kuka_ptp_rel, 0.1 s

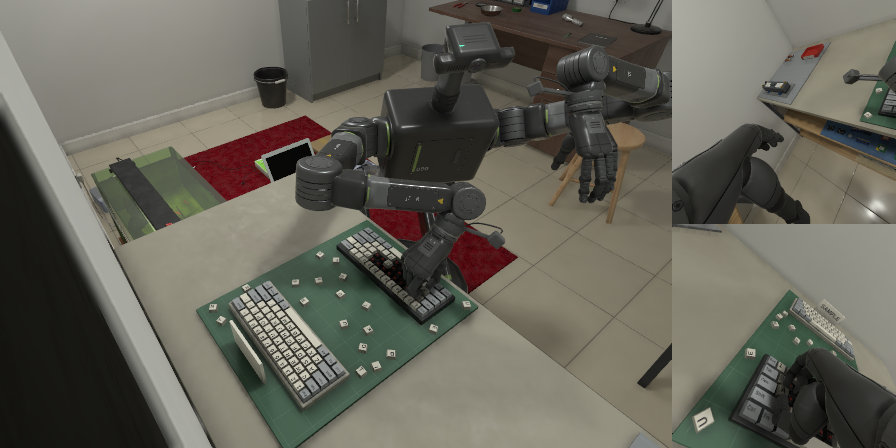R joints 120 28 -97 108 76 -113 136, 536 -143 34, 2 1 -100, 47 -88 0, 4, tips 17 33 106, 18 60 108, 6 43 68, -10 41 61, -21 40 55. L joints 146 47 -82 116 95 -98 70, 458 171 244, 0 0 -100, -100 0 0, 96, tips 15 12 123, 21 -106 124, 4 -106 125, -13 -107 122, -28 -104 102. Torso joints 116. Base. Camera 1112 -401 754, -75 9 -65, 13 99 -2

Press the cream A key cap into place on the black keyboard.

R: PTP_REL {A1 0.80, A2 -0.12, A3 -1.00, A4 0.02, A5 0.58, A6 0.78, A7 0.23}
R: GRIP(0.4)
